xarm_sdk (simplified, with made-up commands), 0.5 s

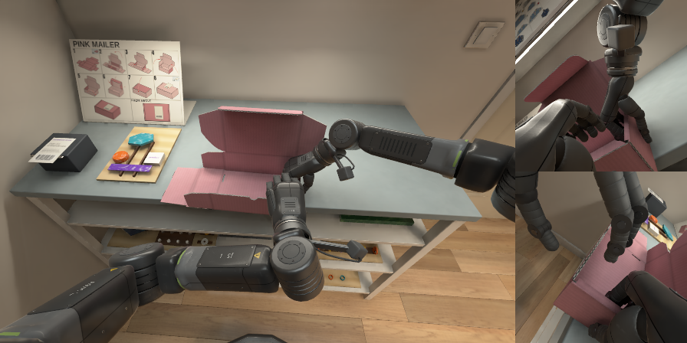R 498 -91 886, -4 -3 -100, 6 100 -3, 3, tips 15 36 125, 21 53 126, 4 54 126, -13 53 121, -28 52 109. L 418 -60 957, 57 2 -82, -82 -4 -57, 55, tips 15 -12 124, 21 -81 125, 4 -82 125, -13 -82 122, -27 -84 109. Base. Head 2 45. Camera 84 2 1408, 69 3 -72, 4 -100 0
right.set_servo_cartesian([497.7, -91.1, 885.7, -178.1, -2.2, 176.7])
right.set_gripper_position(26)
right.move_thumb(15.1, 35.6, 124.6)
right.move_index(20.9, 53.2, 126.5)
right.move_middle(4.4, 53.8, 125.5)
right.move_ring(-12.6, 53.1, 121.5)
right.move_little(-28.2, 52.5, 108.9)
left.set_servo_cartesian([417.7, -59.9, 957.2, -145.3, -0.5, -87.6])
left.set_gripper_position(484)
left.move_thumb(15.1, -11.9, 124.0)
left.move_index(21.1, -81.4, 125.2)
left.move_middle(4.3, -81.6, 125.2)
left.move_ring(-12.9, -82.1, 121.8)
left.move_little(-27.3, -84.2, 108.9)
base.move(0.0, 0.0, 0.0)
head.move(2.1, 45.0)

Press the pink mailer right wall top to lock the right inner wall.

right.set_servo_cartesian([497.0, -92.8, 874.7, -177.9, -2.3, 176.5])
right.set_gripper_position(0)
right.move_thumb(15.5, 58.2, 115.7)
right.move_index(20.5, 41.0, 121.5)
right.move_middle(3.3, 54.9, 125.3)
right.move_ring(-11.6, 48.1, 118.5)
right.move_little(-26.2, 50.5, 108.9)
left.set_servo_cartesian([431.9, -82.0, 938.9, -145.3, -0.4, -89.6])
left.set_gripper_position(485)
left.move_thumb(15.2, -11.6, 124.0)
left.move_index(21.0, -81.9, 125.2)
left.move_middle(4.3, -81.7, 125.2)
left.move_ring(-12.8, -82.3, 121.8)
base.move(0.2, 0.0, 0.0)
head.move(1.9, 44.9)
